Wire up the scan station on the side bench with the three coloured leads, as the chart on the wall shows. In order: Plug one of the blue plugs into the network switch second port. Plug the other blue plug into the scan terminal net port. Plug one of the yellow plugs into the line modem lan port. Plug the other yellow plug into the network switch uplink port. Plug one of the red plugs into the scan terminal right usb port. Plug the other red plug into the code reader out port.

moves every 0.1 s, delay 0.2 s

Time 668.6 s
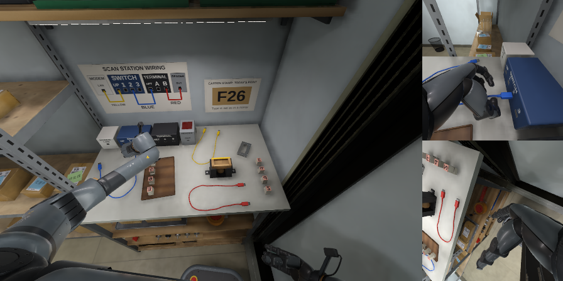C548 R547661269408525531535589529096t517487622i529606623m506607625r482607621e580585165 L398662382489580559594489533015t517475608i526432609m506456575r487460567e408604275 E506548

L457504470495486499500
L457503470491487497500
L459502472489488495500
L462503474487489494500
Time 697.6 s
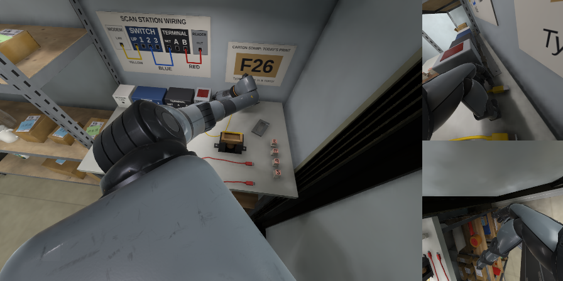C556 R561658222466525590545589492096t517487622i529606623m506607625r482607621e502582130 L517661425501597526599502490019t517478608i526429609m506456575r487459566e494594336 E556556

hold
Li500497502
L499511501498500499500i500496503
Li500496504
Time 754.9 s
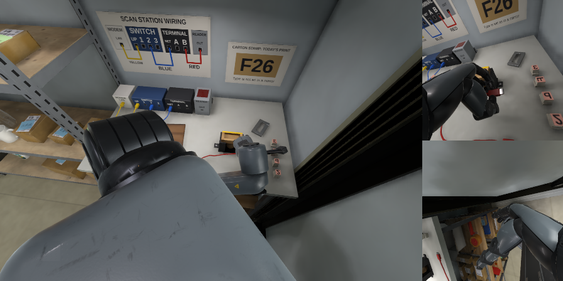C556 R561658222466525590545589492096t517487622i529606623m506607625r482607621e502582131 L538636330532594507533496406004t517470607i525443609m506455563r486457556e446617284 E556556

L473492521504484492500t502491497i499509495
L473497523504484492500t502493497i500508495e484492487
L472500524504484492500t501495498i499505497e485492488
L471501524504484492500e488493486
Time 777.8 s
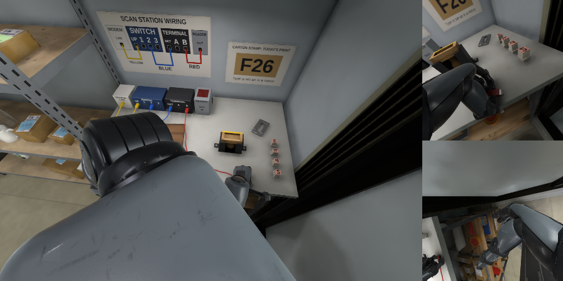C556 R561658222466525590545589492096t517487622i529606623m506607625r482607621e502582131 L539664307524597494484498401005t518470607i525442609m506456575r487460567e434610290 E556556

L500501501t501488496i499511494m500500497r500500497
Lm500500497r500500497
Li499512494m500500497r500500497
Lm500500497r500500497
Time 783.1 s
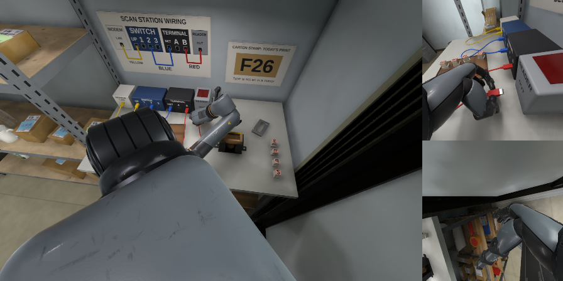C556 R561658222466525590545589492096t517487622i529606623m506607625r482607621e502582131 L488655389499591542598493517004t517470607i525442609m506455564r486457556e467620297 E556556

L502499513491500501500
L502499513491500501500
L501498512492501501500
L501498509495501500500
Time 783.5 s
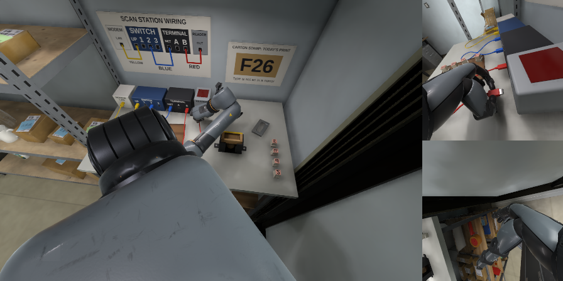C556 R561658222466525590545589492096t517487622i529606623m506607625r482607621e502582130 L488655394497595530598497517004t517470607i525442609m506455564r486457556e472618306 E556556

L501499508498500500500
L502500507499500500500
L502500507
hold
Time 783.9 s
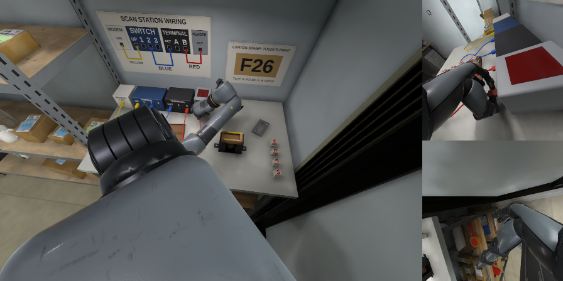C556 R561658222466525590545589492096t517487622i529606623m506607625r482607621e502582131 L488654397497597525599499517004t517470607i525442609m506455564r486457556e474616310 E556556

Lt502494498
Lt502493498i499507496
L500500502t502492497i499509495
Lt502490496i499510494
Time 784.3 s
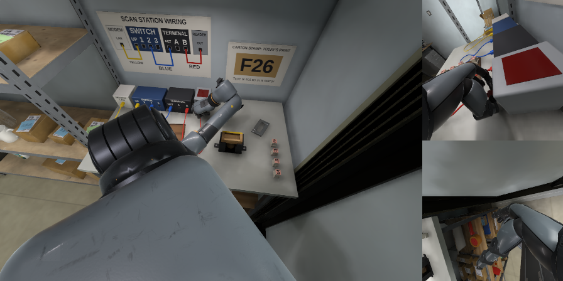C556 R561658222466525590545589492096t517487622i529606623m506607625r482607621e502582131 L489654398497597524599499517004t517469607i525442609m506455564r486457556e475616312 E556556

Lt503489496i499511494
Lt503486494i499514491r500500501
L501500503t504483492i499516489
L501500505i499517489
L502500506t504481491i498518488
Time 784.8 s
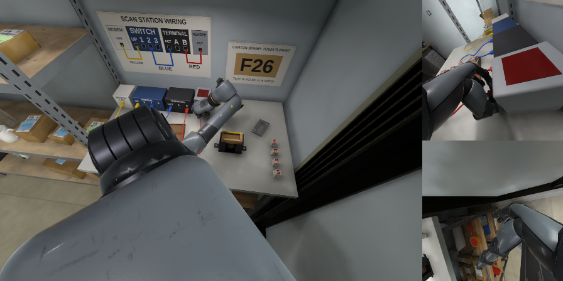C556 R561658222466525590545589492096t517487622i529606623m506607625r482607621e502582131 L489654398497597525599499517004t517469607i525442609m506455564r486457556e475616312 E556556

L502500507
L502500507
L502500507
L502500507
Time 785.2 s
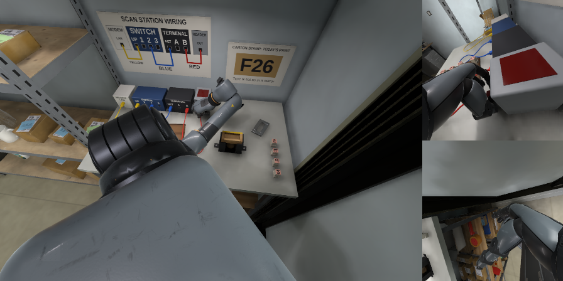C556 R561658222466525590545589492096t517487622i529606623m506607625r482607621e503582131 L489654400497597524599499517003t515468607i525442610m506455564r486457557e476615313 E556556

hold
hold
L501501503
L500501500t506487494i499515491
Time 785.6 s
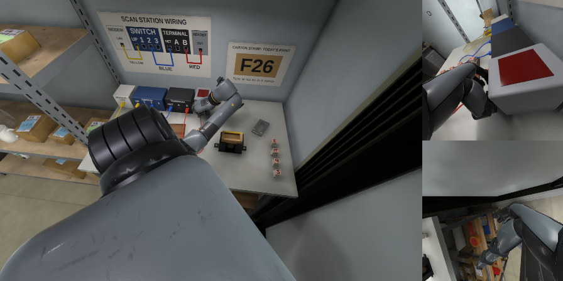C556 R561658222466525590545589492096t517487622i529606623m506607625r482607621e503582131 L489654400497597524599499517002t514467607i525442610m506455564r486457557e476615314 E556556

Lt502495498i499505497
Lt499500500i500499500
Lt499501500
Lt500503500i500498500
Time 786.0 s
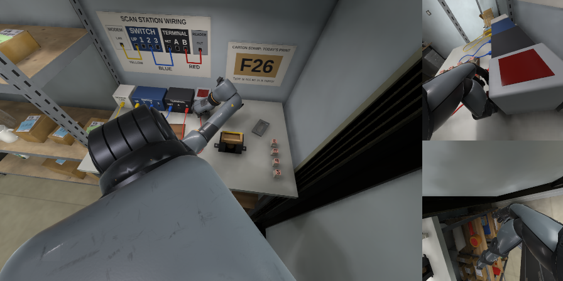C556 R561658222466525590545589492096t517487622i529606623m506607625r482607621e502582131 L489654400497597525599499517003t514468607i525442610m506455564r486457557e476615312 E556556

Lt500503500i500498500
L500500500t500504500i500497500
Lt500502500
Lt502500500i500497499m500501504r500501504
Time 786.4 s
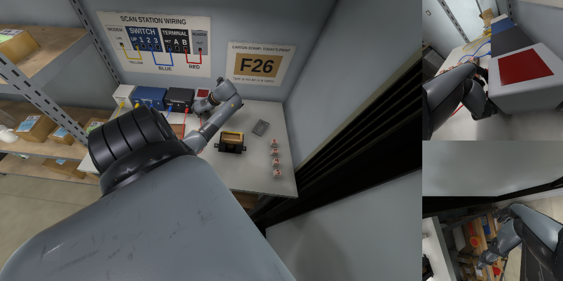C556 R561658222466525590545589492096t517487622i529606623m506607625r482607621e502582131 L489654400497597525599498517006t513470607i525439610m506455564r486457557e476615312 E556556

L500500498502500500500t503499500m500500506r500502506
L500501496505500499500i500499499m500500506r500502507
L499502494508501499500t502500501m500500506r500501505
L499501492511501498500m500501505r500500504
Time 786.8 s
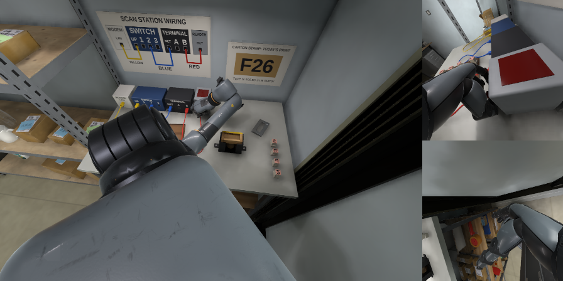C556 R561658222466525590545589492096t517487622i529606623m506607625r482607621e502582131 L489654399497597526599498517009t515471607i525436609m506456567r487459560e475616312 E556556

L498502491513501498500m500501504r500500502
L498502491514501498500
L499503491513501498500
L499503491512501499500
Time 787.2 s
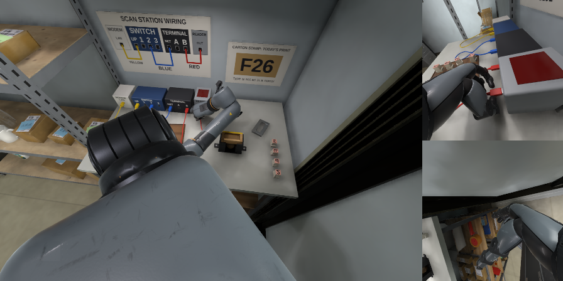C556 R561658222466525590545589492096t517487622i529606623m506607625r482607621e502582131 L489655397500591541599493515009t517471608i526436609m506456574r487460566e471619304 E556556

L500503493510501499500
L500502496507500499500
hold
hold
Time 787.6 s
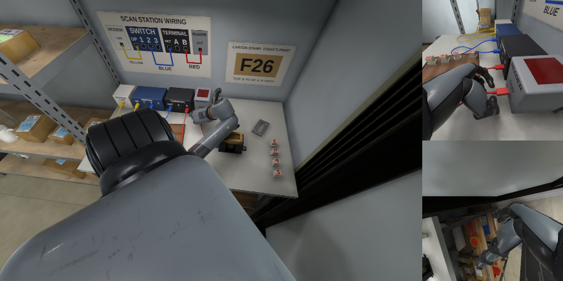C556 R561658222466525590545589492096t517487622i529606623m506607625r482607621e502582131 L489656394503583556599489511008t517471608i526436609m506456575r487460566e466620295 E556556

L500500500
Lt500496500i499505500
hold
Lt500496500i499505500
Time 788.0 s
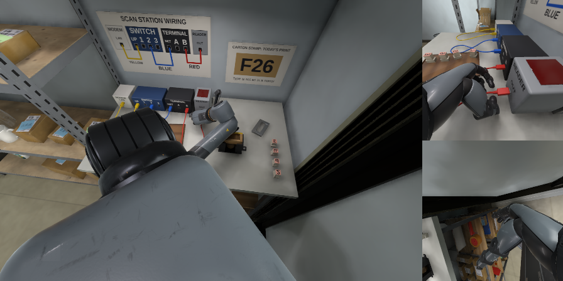C556 R561658222466525590545589492096t517487622i529606623m506607625r482607621e502582131 L489656393503581559599488511008t517471608i526436609m506456575r487460566e465621293 E556556

Li499504500
Lt500498500
Lt500497500
Lt500500499i500501499
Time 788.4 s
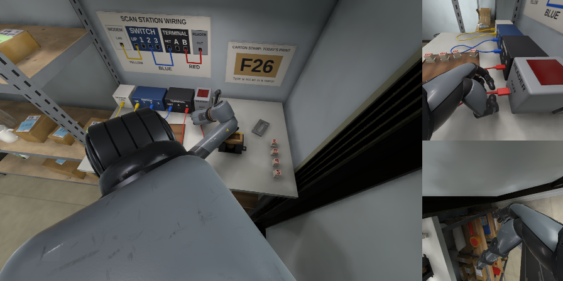C556 R561658222466525590545589492096t517487622i529606623m506607625r482607621e502582131 L489656393503581558599488511001t517467608i525442609m506456575r487460566e465621294 E556556

Lt501496498i500505498m500500498r500500499
L500500501t500500499i500501500m500500501r500500501
L501499502t501496499i500503499m500500499r500500499
L501498504t500499501i500498501m500500501r500500501
L501498505i500497501
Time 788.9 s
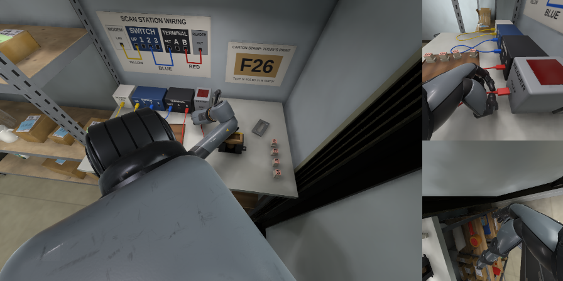C556 R561658222466525590545589492096t517487622i529606623m506607625r482607621e502582131 L489656393503581558599488511000t517464607i525446608m506456574r487460566e465621294 E556556

hold
L501499504
Li500499501
Li500499502
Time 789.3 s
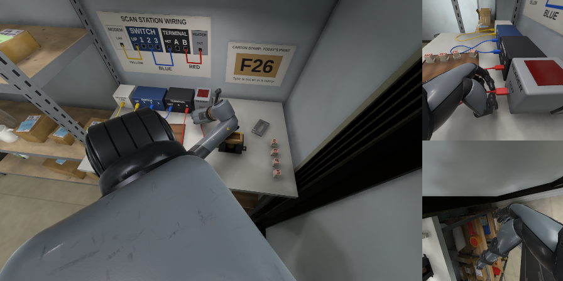C556 R561658222466525590545589492096t517487622i529606623m506607625r482607621e502582131 L489655395503581558599488512000t517463608i525443608m506457575r487460567e466621295 E556556

Li500500502
hold
hold
hold
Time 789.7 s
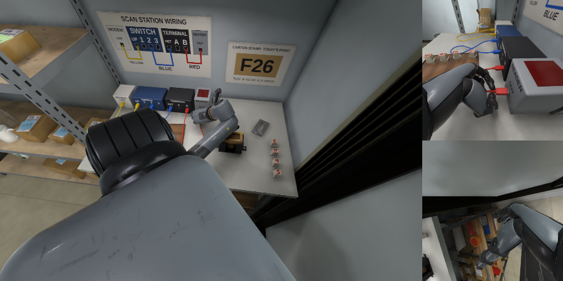C556 R561658222466525590545589492096t517487622i529606623m506607625r482607621e503582131 L489655395503581558599488512000t517463608i525443609m506457575r487460567e466621295 E556556

Li500501501
hold
L503500504
L504499506
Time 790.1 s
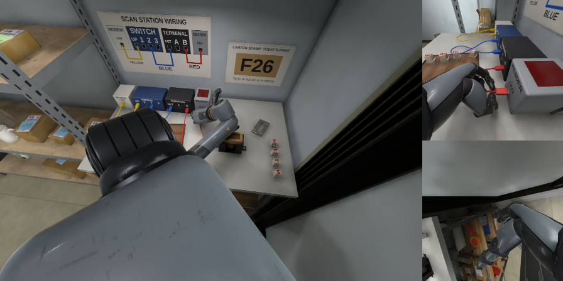C556 R561658222466525590545589492096t517487622i529606623m506607625r482607621e503582131 L489655395503581558599488512000t517463608i525443609m506457575r487460567e466621295 E556556

L505498508
L506499511
L505500511
hold
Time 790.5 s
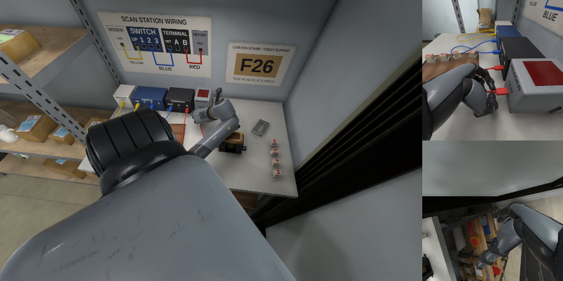C556 R561658222466525591545589492096t517487622i529606623m506607625r482607621e503582132 L490654396503581559599488512000t517463608i525443609m506457575r487460567e467621296 E556556

L503501507
L502501504i500502500
L500501502
L499501500500501500500
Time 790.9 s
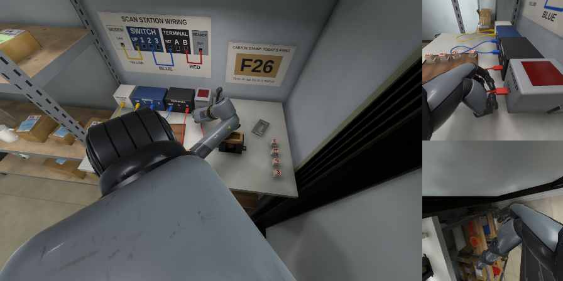C556 R561658222466525590545589492096t517487622i529606623m506607625r482607621e503582131 L490654396503581559599488512000t517463608i525443609m506457575r487460567e467620296 E556556

L499501498i500502500
Li500502500
hold
Li500502499
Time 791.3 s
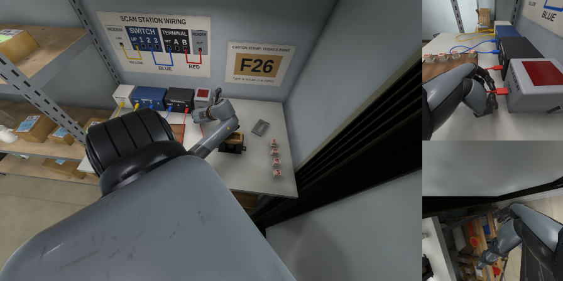C556 R561658222466525590545589492096t517487622i529606623m506607625r482607621e502582131 L489655395503581559599488511000t517463608i525444610m506457575r487460567e466621295 E556556

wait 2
Lt500505500i500496499
Lt500511500i501489499
Lt500512501i502486499
Li501491500
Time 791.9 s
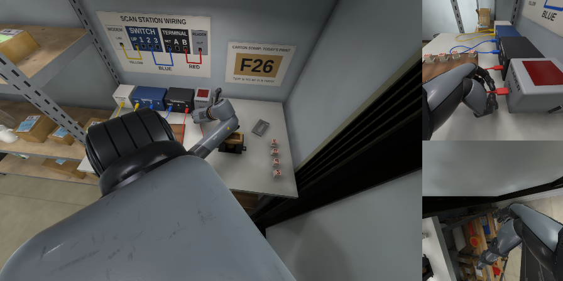C556 R561658222466525590545589492096t517487622i529606623m506607625r482607621e502582131 L489655395503581559599488511000t517464608i525443609m506457575r487460567e466621295 E556556

Lt500503500i500497501
hold
L500496499t500500499i500501500
L500488496
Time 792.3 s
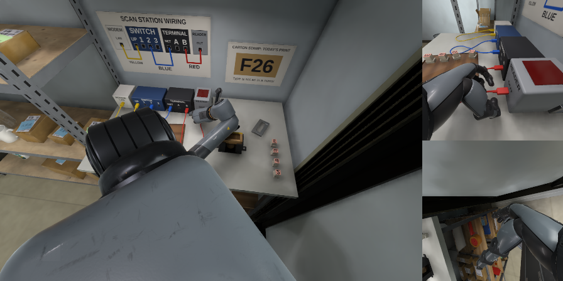C556 R561658222466525590545589492096t517487622i529606623m506607625r482607621e502582131 L489655395503581559599488511015t517475608i526431609m506457575r487460567e466621295 E556556

L499478491
L498469486e493500495
L497464480t500506500i501494500e491500493
L496463474t500510502i501489502
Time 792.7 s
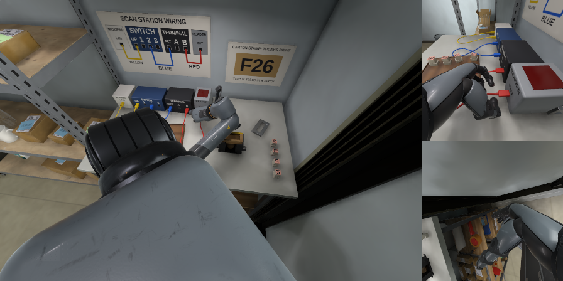C556 R561658222466525590545589492096t517487622i529606623m506607625r482607621e502582131 L489649392503581559599488511015t517475607i526432609m506457575r487460567e465621293 E556556

L497464470t500511505i501488505
L496467469t500508504
L496472472
L498480479
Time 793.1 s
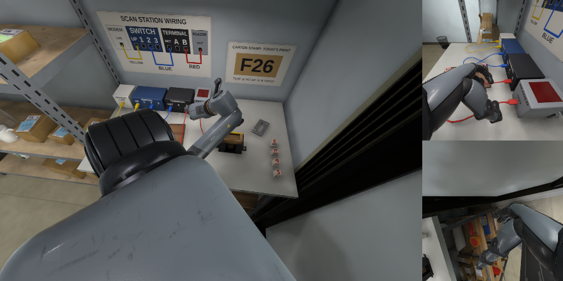C556 R561658222466525590545589492096t517487622i529606623m506607625r482607621e503582131 L488633382504581559599488511029t517484610i527422612m506457575r487460567e462621288 E556556

L499488488e504501493
hold
hold
hold
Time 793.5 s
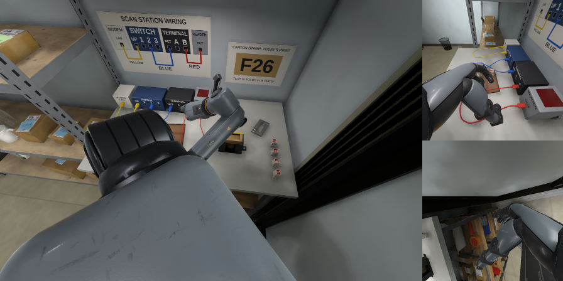C556 R561658222466525590545589492096t517487622i529606623m506607625r482607621e503582131 L487624372504581559599488511034t517489612i527419614m506457575r487460567e462621284 E556556

hold
hold
hold
hold
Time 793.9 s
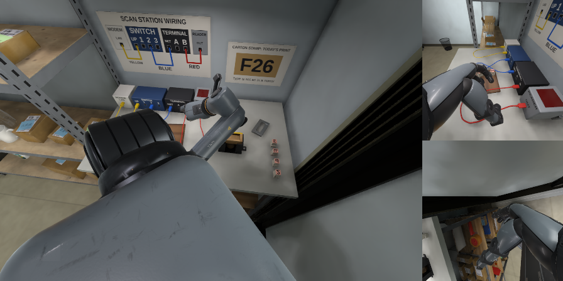C556 R561658222466525590545589492096t517487622i529606623m506607625r482607621e502582131 L487624372503581559599488511034t517489612i527419614m506457575r487460567e462621284 E556556

hold
hold
hold
hold
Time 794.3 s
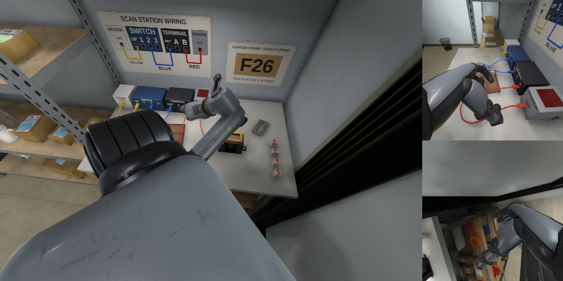C556 R561658222466525590545589492096t517487622i529606623m506607625r482607621e502582131 L487624372503581559599488511034t517489612i527419614m506457575r487460567e462621284 E556556

hold
hold
hold
hold
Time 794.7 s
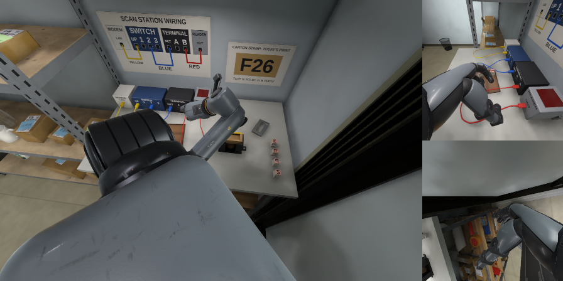C556 R561658222466525590545589492096t517487622i529606623m506607625r482607621e502582131 L487624372503581559599488511034t517489612i527419614m506457575r487460567e462621284 E556556

done
